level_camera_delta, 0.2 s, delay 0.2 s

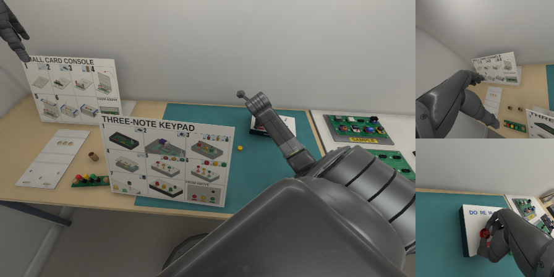R 250 608 542, 0 100 0, 79 0 62, 10, tips 17 28 107, 18 64 107, 7 44 68, -10 40 60, -21 40 54. L -399 176 388, 0 100 0, 57 0 -82, 96, tips 15 12 123, 21 -106 124, 4 -106 125, -13 -107 122, -28 -104 102. Base. Head -35 52. Camera 643, 0 79 61, 100 0 0

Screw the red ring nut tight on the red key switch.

R498500502500567500490t501506497i501494497m500500496r500501497l500501497 L500501501500500500500 B500500500
